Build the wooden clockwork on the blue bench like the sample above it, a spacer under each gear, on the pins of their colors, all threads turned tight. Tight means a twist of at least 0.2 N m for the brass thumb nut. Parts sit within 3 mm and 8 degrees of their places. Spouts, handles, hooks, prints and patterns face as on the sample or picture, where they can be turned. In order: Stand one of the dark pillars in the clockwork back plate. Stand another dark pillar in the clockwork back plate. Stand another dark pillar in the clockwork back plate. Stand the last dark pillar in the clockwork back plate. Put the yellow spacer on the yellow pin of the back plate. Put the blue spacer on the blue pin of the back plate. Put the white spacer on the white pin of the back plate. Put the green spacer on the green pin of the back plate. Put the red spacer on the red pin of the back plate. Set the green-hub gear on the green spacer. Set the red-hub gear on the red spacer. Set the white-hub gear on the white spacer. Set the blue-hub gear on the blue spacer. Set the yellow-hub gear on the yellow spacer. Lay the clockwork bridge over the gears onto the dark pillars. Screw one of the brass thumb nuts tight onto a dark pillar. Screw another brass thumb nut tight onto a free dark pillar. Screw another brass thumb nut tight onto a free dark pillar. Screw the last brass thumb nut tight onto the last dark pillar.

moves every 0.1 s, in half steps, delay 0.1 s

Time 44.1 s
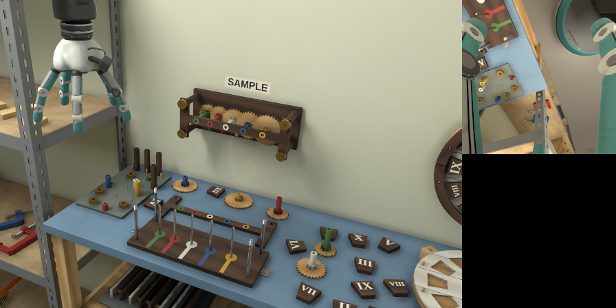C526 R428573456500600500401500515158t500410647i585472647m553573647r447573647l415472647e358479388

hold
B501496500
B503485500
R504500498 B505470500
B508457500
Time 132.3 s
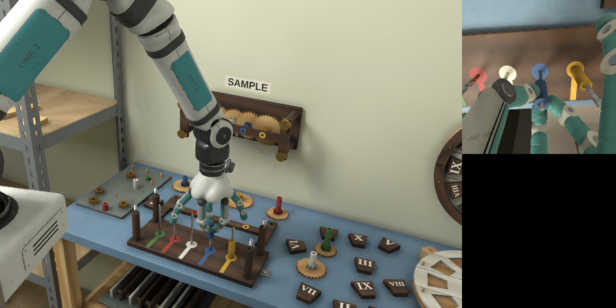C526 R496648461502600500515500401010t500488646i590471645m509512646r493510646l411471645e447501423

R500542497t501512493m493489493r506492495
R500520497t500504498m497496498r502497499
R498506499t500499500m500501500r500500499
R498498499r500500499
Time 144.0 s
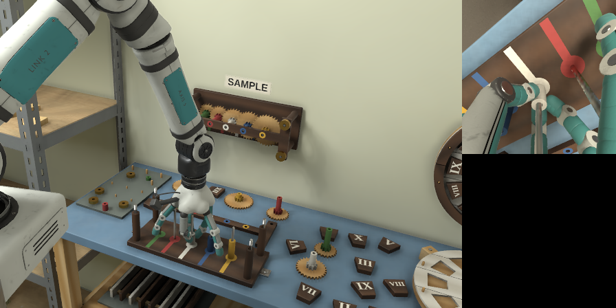C526 R485658467500600500539500592011t500487646i589471645m508511646r492511646l410471645e448507431

Rm500501500
R498498499m500501500r499501500
Rt500499500m500501500
Rt500497500m502502500r498502500
Rt500493500i508498496m504505500r497505500l492498496
Ri513496492m503504500l487496492
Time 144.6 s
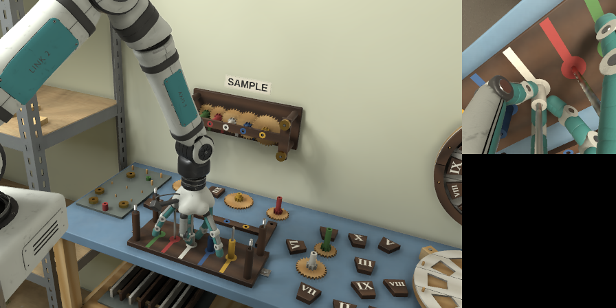C526 R485658467500600500540500592016t500484646i589471645m509513647r491513646l410471645e448508432

Ri513496492m502503500r498503500l487496492
R500494497t500499500i513496491l487496491
R500472497i511497492l491497493
R498446499i508497493l492497493
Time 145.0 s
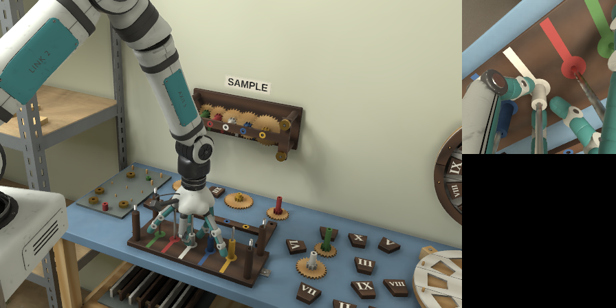C526 R485658467500600500540500592026t500478646i604466637m512517646r488517646l396466636e448507432

R497420498i505498496
R496404499i502499498
R490398513
R481408528500498500500l499500499
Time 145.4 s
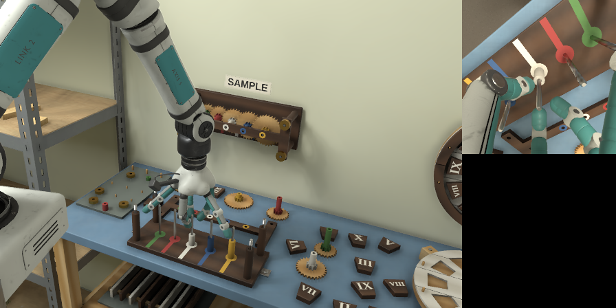C526 R485642467500600500540500592027t500478647i611464631m513517646r488517646l388464630e440498424

R466444555
R452482579500498500500
R448512589
R450526590502498501500
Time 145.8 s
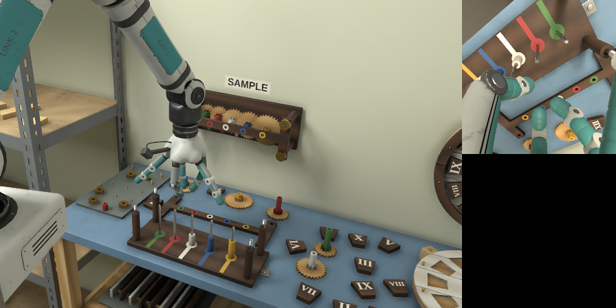C526 R477629479501600500538500592027t500478646i612463630m513517646r488517646l388464629e432493424

R449530587502496501500
R448528586
R446524587502498501500
R448520589502498501500
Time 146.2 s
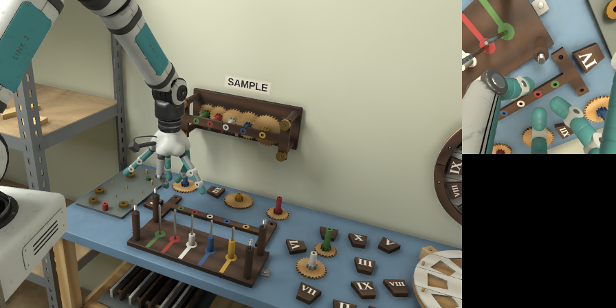C526 R466635499500600500537500593027t500478646i612463630m513517646r488517646l388464629e430500437

R448516589
R447512590503496500500
R447508590
R447508590
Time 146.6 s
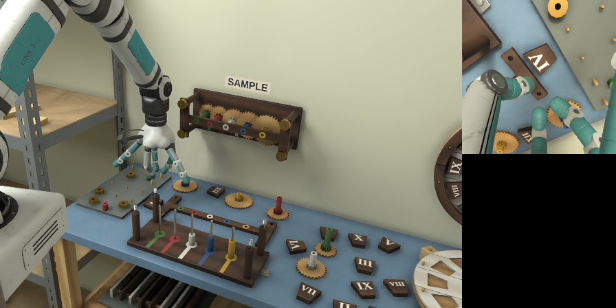C526 R454639519500600500535500594027t500478646i612463630m513517646r488517646l388464629e425509448

R454518591500498500500
R464532588500496500500
R478550579
R491560566
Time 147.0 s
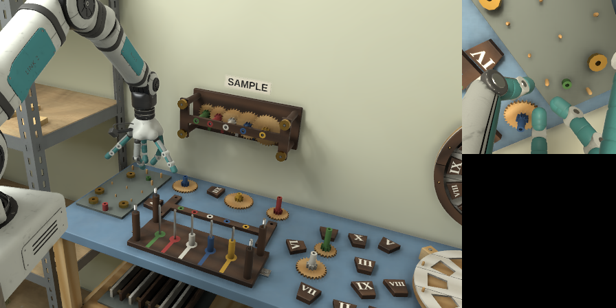C526 R443644540501600500533500594027t500478646i612463630m513517646r488517646l388464629e421522460

R502554544
R506540525
R506520509
hold
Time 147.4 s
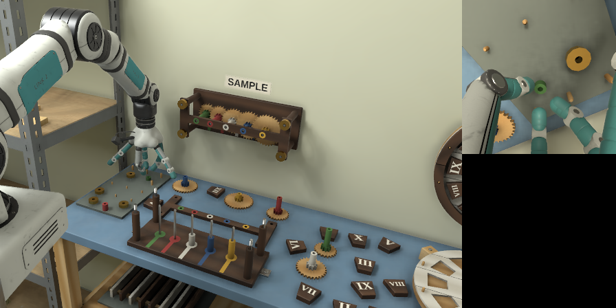C526 R442656551500600500533500594027t500478646i612463630m513517646r488517646l388464629e421538468

hold
hold
hold
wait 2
R502498497
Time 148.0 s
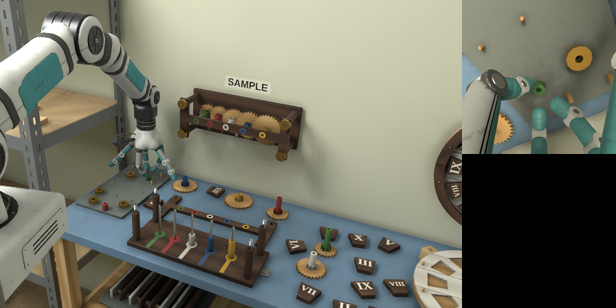C526 R443657551500600500533500594027t500478646i612463630m513517646r488517646l388464629e421538468

hold
R501498498
hold
hold
R501512498
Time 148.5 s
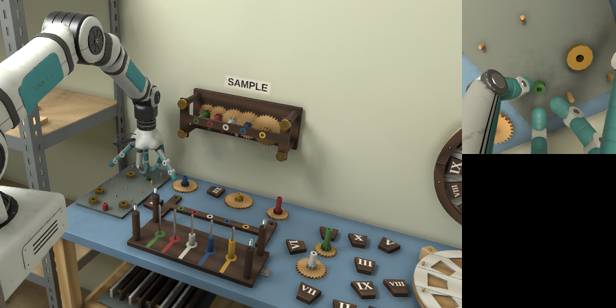C526 R443657551500600500533500594027t500478646i612463630m513517646r488517646l388464629e421538468

R501526498
R501528498
R501524498
R501512498502500501500
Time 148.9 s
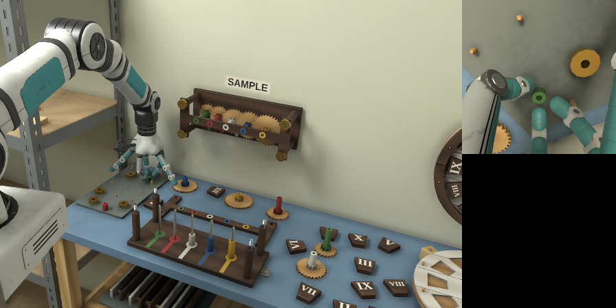C526 R443662551500600500533500594027t500478646i612463630m513517646r488517646l388464629e422542469

hold
Rt500503500m498498500r502497500
Rt500504500m497497500r502496500
Rt500505500r502496500
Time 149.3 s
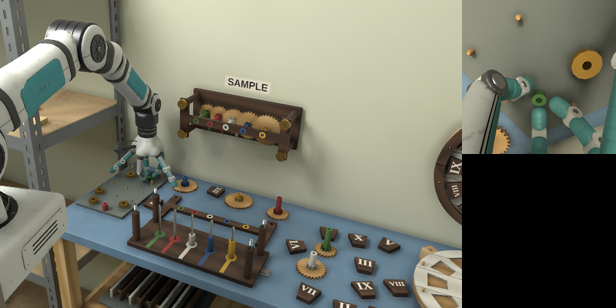C526 R443663551500600501533499594024t500479647i612463630m512516646r489516647l388464629e422543469

Rt500505500m497496500r503496500
Rt500506499m498496500r503496500
Rt500506499m498496500r503496500
Rt500506500m497496500r503496500
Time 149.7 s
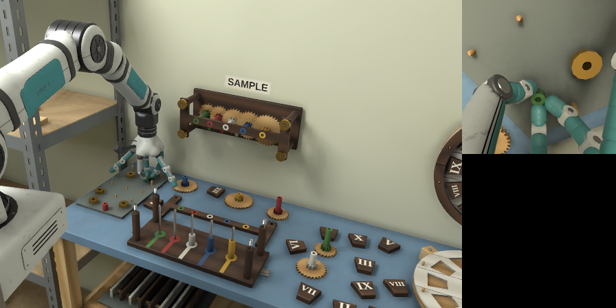C526 R443663551500600500533500594014t500483647i612463630m509512647r491511647l388464629e422543469

Rt500502499m499499499r501499499
Rt500505496i499500501m498497497r503497497l501500501
Rt500508494i495502504m496495495r504494495l503501503
R501496498t500508496i493503506m497495497l506502505
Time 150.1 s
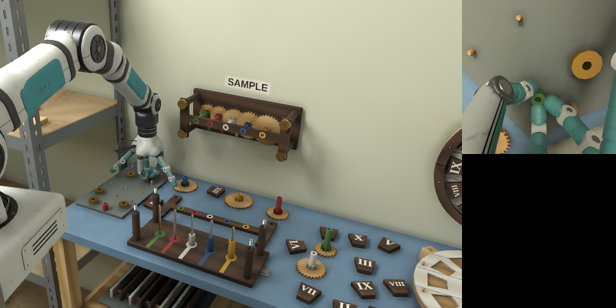C526 R443663552500600500533500594012t500484647i612463630m508511646r492510647l388464629e422543469

R500484497i494502505r504496497l506502505
R500476497i494502505l506502505
R500476497t500504498i494502505m498496498r502497499l506502505
R502482497i494502504l506502504
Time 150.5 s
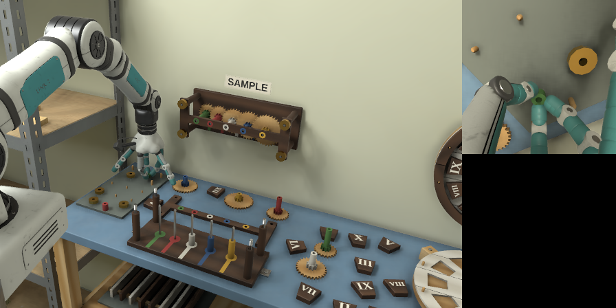C526 R443660552500600501533499594012t500485646i605466636m508511646r493510646l394466634e422541469

Ri498501502l506502504
R501496498r503496498l506502504
Ri499500500
Ri500500499l504501503
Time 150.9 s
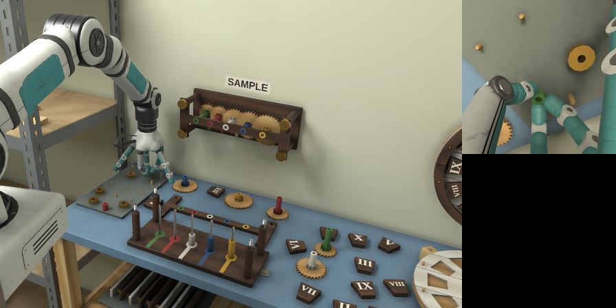C526 R443658552500600501533499594012t500485647i601468639m508511646r492510647l402468640e422539468

R499484494
R496460489i497501502
R493432480
R493412470
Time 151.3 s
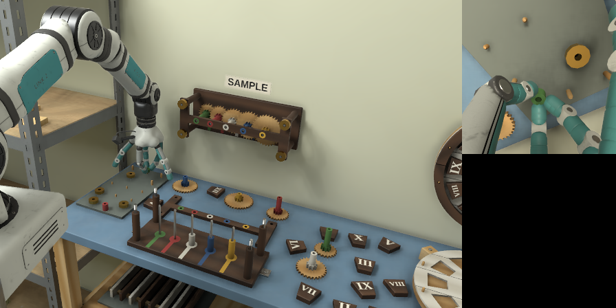C526 R442652550500600501533499594012t500485647i599468640m508511646r493510647l405469642e421536467

R498408453499504502500
R506418432497508500500
R517438415498512499500t500506497i499500501m497496498r503496497l501500500
R528464403500516500500t500507496i498501501m496495497r503495496l502501501
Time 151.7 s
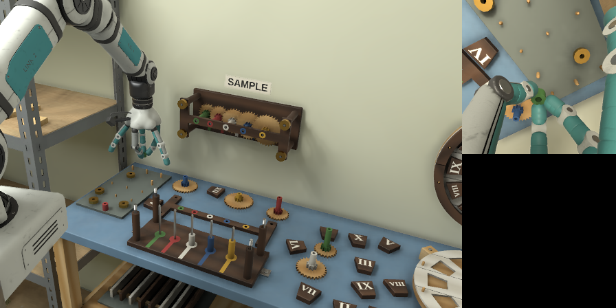C526 R443634538500600501537499593012t500485647i596469642m508511646r493510647l405469643e420517457

R534484395499518502500t500506497m497496498r503496497l503501501
R536494392497518500500i499500500r502497498
R536498392497518500500i498500500
R537500395499518502500t500504498m498496498l499500500
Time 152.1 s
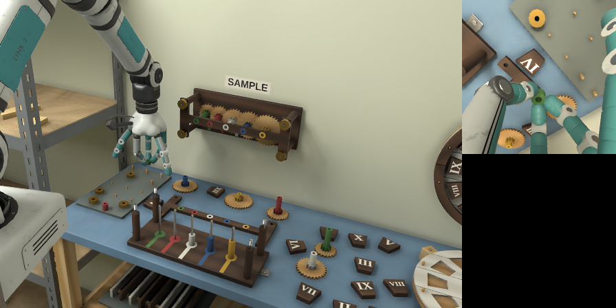C526 R450631515500600500549500587012t500485646i594470643m508511647r492510646l408470644e422503444

R537498395500518500500i499500500l498499499
R535498394498518499500i502500499l498499499
R534502395498518499500t500505498r503497498
R533508400498518499500t500506497i501500500m497495497r503496498
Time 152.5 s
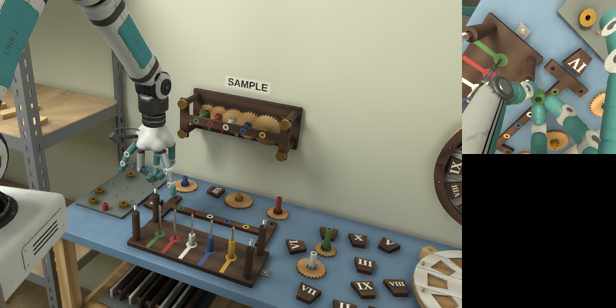C526 R458631492500600501561500580012t500485647i593470643m508511647r492510646l407469643e424495432

R526516419497514500500t500505497i499500501m497496497r503497498l501501501
R517526448497510500500i499500501
R509524474t500505497l501500500
R503510490
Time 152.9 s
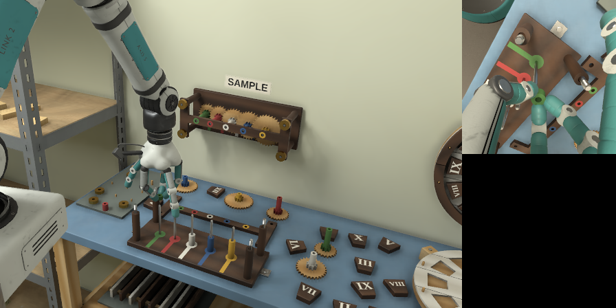C526 R463636477500600500568501573012t500485646i593470643m508511646r493510646l407470644e427492426

hold
R500498497
hold
R498502499
R498506499
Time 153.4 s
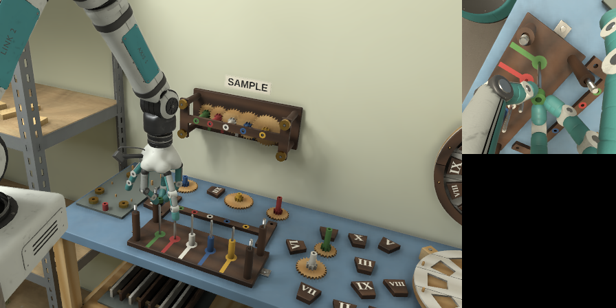C526 R464636477500600499568501573012t500485646i593470643m508511646r493510646l407470643e428493426

R498508499
R500508497
R500510497
R501510498
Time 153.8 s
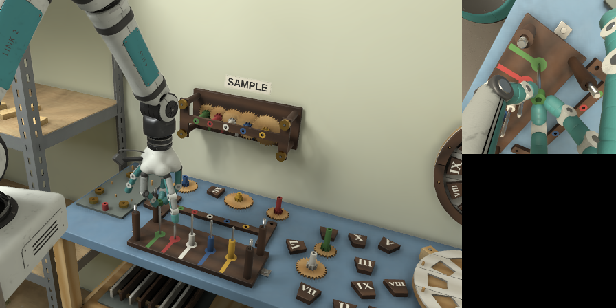C526 R463639477500600499568501573012t500485646i593470643m508511646r493510646l407469643e429494427

R500510500
R500506497
R500502497
Rt500505498i501500499m498496498r502497498l499500500
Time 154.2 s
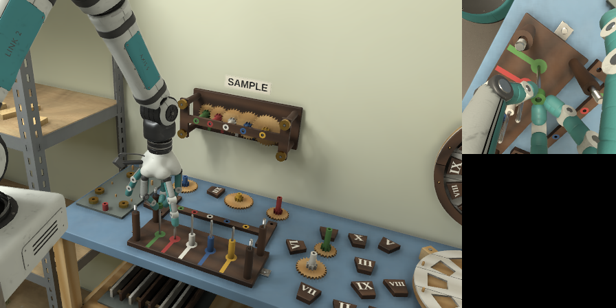C526 R463641477500600499568501573012t500485646i593470643m508511646r493510646l407469643e430495429

hold
Rl498500499
R501510498
R501536498503500500500
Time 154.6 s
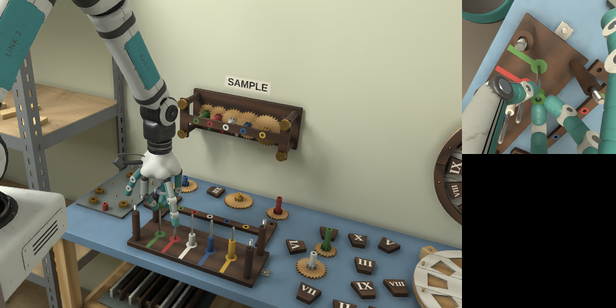C526 R463641477500600499568501573012t500485647i594470642m508511646r493510646l406469643e430495429

R501562498
R501576498
R500572500
R498554499
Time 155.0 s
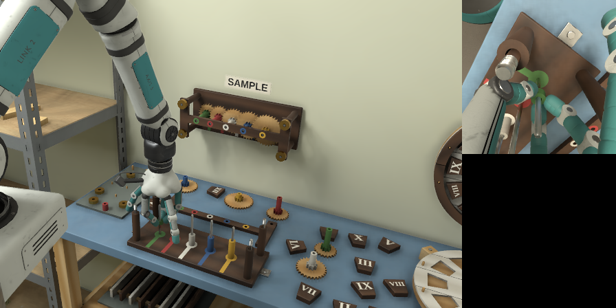C526 R464655477500600500568500573012t500484647i594470642m508510646r493510646l405469642e435502435

R500534497t500503499m499498499r501499499
R501516498t500501500m500499500r501500500
Rt500499500m500501500r500501500
R501500498m501501500
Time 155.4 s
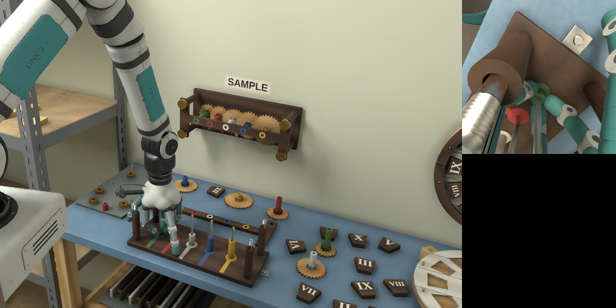C526 R463661477500600500568500573013t500484647i594470642m509511647r492511646l405469642e438507440

Rt500498500r499501500
Rt500498500m501501500r499501500
Rt500495500m503504500r497504500
Rt500493500i509497495m503505500r496506500l491497495
Rt500493500i512496492l489496493
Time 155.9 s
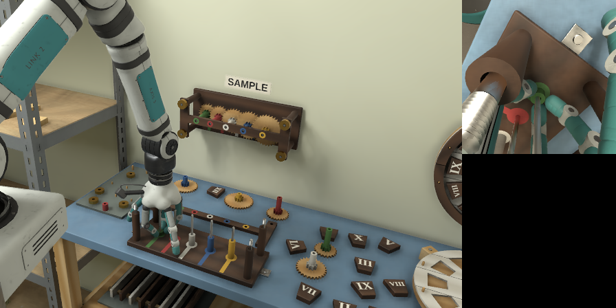C526 R464662477500600500568500573017t500482646i594470642m510513646r491512646l405469642e438507440

Ri512496491l488496491
Rt500497501i510496492l491497492
R497498498t500498501i508497493l492497493
Rt500499500
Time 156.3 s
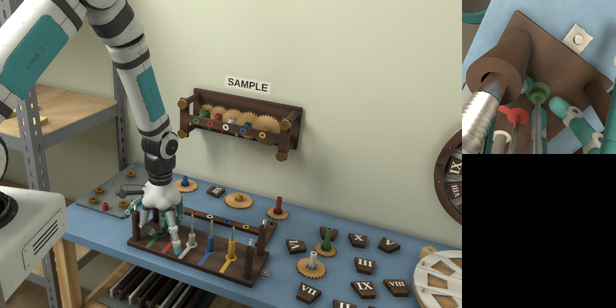C526 R464662477500600500568500573028t500476646i608465633m512516646r488517646l392465633e438507440

Rt500504499i501500500m498498499r502497499l499500500
Rt500507497i496502504m497495497r504495497l506502505
Ri494502505l506502505
R500496497t500498501i502499498m502503501r498503501l498499498
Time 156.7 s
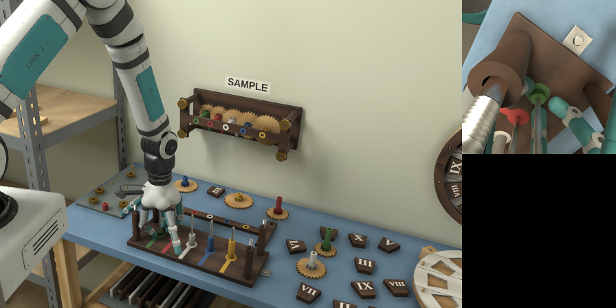C526 R463662477500600500568500573023t500479645i611464631m511515645r489515645l389464631e438507440

R500476497t500496502m502503502r497503502
R500450497t500500501i502499499m500501500r499500500l498500499
R498422499t500505498i494502505m497497498r502496498l506502505
R496402502i494502505l506502505
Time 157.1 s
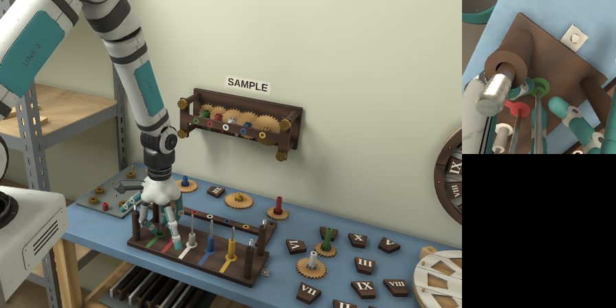C526 R463656477500600501568500573024t500478646i612463630m511515645r489515645l388463630e436503437

R482400511500504500500t500498501i503499497m502503502r498503502l497499497
R463408522500508500500
R438438539499512502500t500497502
R420470550499514502500r499502501
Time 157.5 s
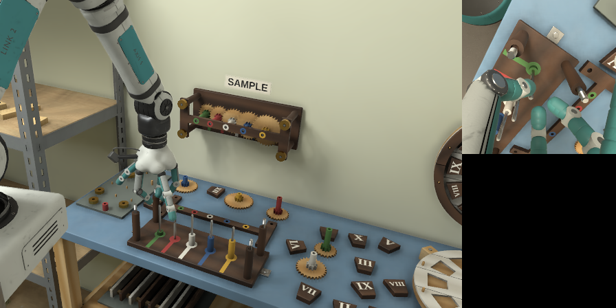C526 R459635479501600501570499571023t500480646i611464631m511516646r488515646l389464631e425492426

R412490556500516500500
R411496558500518500500
R409500557500518503500
R411504555500516503500
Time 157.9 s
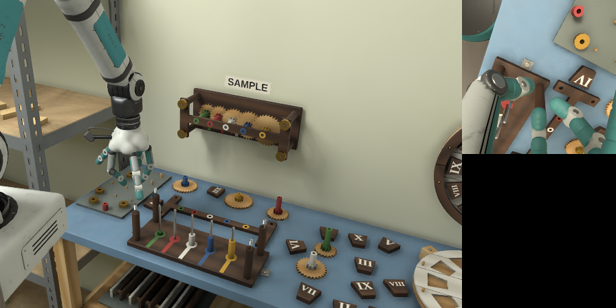C526 R443631490501600500577499563026t500479646i613463629m512517646r488517647l387463629e416491429

R421526548502514501500
R434556541502512501500
R458580526502508501500
R482590511
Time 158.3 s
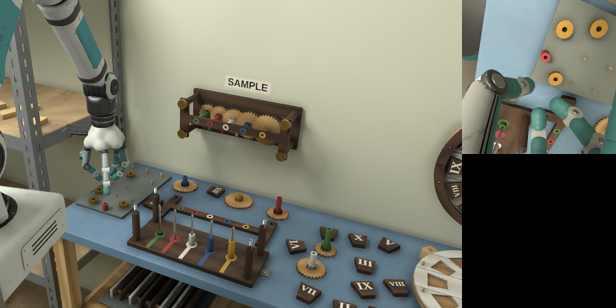C526 R422638503500600500585500553026t500479646i613463629m512517646r488517647l387463629e410496439

R497576500
R501554498
R502526497
R502506497500500500500
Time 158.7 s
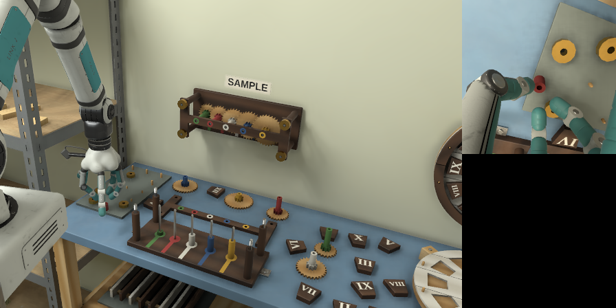C526 R419654505500600500586500552026t500479646i613463629m512517646r488517647l387463629e411506450

hold
hold
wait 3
R503498500
hold
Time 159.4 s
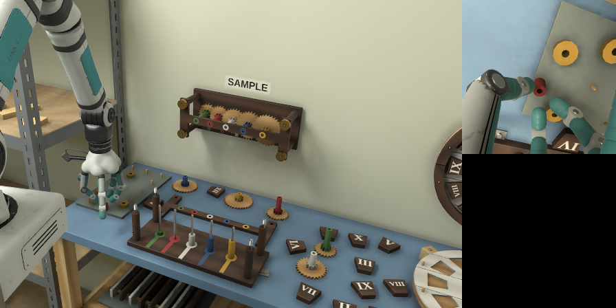C526 R420655505500600500586500552026t500479646i613463629m512517646r488517647l387463629e411507451

hold
hold
R500512497
R500524497
R500524497
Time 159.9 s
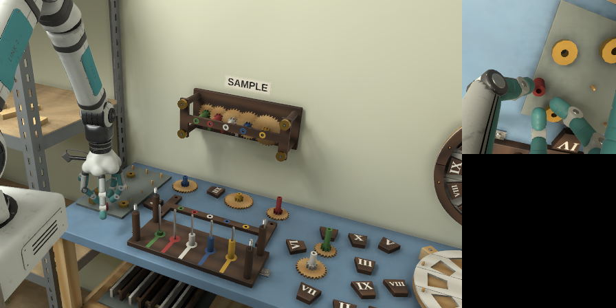C526 R420657505500600500586500552026t500479646i613463629m512517646r488517647l387463629e411507451

R501518498502502501500t500501500m499499500r501499500
R501512496t500504500m497496500r503496500
R502504497t500504500
R501500498t500504500m497496500r503496500
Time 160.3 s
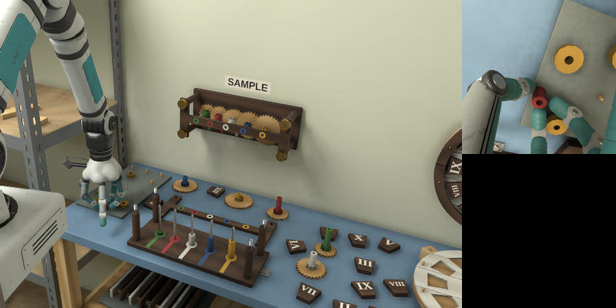C526 R420661505500600500586500551024t500480646i613463629m511516647r488516647l387463629e412510454

Rt500504500m497496500r503496500
Rt500504500m497496500r503496500
Rt500505500m497495500r503495500
Rt500502498i500500501m499497498r502497498
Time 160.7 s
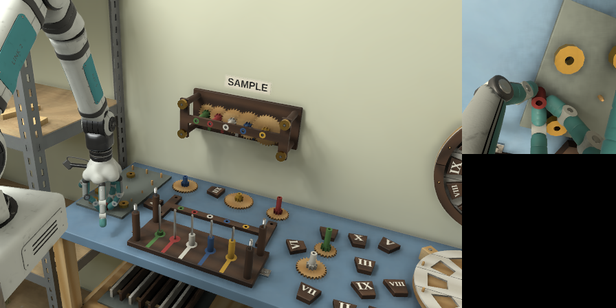C526 R420661505500600500586500551014t500485647i613463629m508512647r491512647l387463629e412511454

Rt500506496i496501504m497495496r504495496l504501504
R501488498t500510493i494502505m494492493r506492493l506502505
R501476498t500511494i493503507l506502505
R501474496i493503506m495493495r505493495l506502505
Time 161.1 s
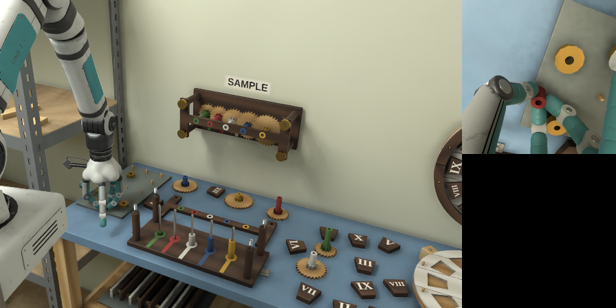C526 R420661505500600500586500551011t500485646i610464632m508510646r492510647l390464632e412510453

R501480496i495502504l506502505
R501488498i495501503l506502505
Ri497501502l506502504
Ri497501502l505502503
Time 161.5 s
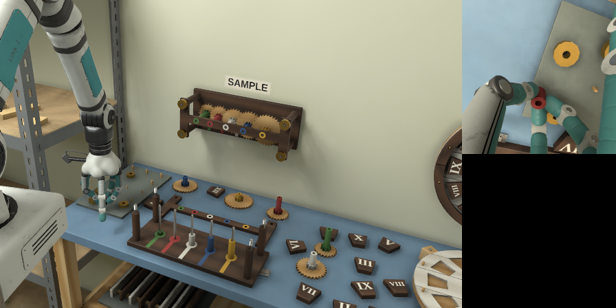C526 R420656504500600500586500551011t500485646i602467639m508510646r492510646l397467638e411507451

Ri495501503l504501502
R501494498l505502503
R501474498l506502503
R504448498i498501501m495494496
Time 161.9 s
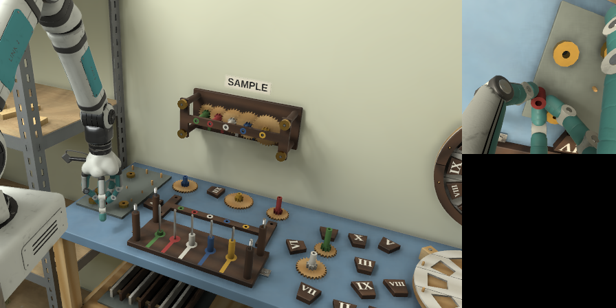C526 R420656505500600500586500551011t500485646i597468642m508510646r492511646l403469641e411507451

R512422491i498501501l504501502
R525410484500498500500i498501501l504501502
R547420471i498501501r504492495
R571442456497498500500
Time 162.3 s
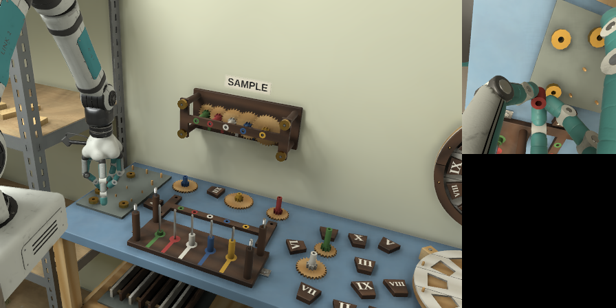C526 R422641503500600501586500551011t500485646i594469643m507511646r492511646l409470644e411498441

R586466450497496500500i497501501
R589484445500496500500
R591492443500496500500
R592492442i498501501m496493496r505493495
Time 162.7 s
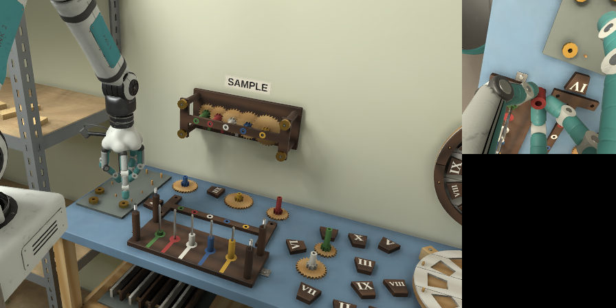C526 R440632493499600500585500553011t500486646i591471644m507511646r492510646l411471645e417492430

R593492443498496499500
R591494443498496499500
R587500445498496499500
R581508449
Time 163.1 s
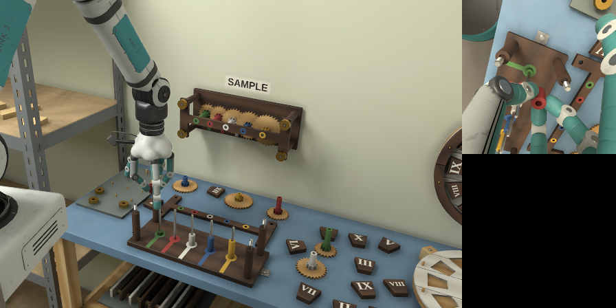C526 R460631480499600500583501556011t500486646i589471645m508511646r492511646l411471645e425491425

R558518463
R533522480
R513516490
hold
